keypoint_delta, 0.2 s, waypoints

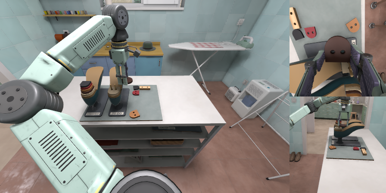R -103 274 456, 0 100 0, -13 0 -99, 53. Camera 1342, 0 66 75, 100 0 0

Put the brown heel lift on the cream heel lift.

R495495497508501489489501511
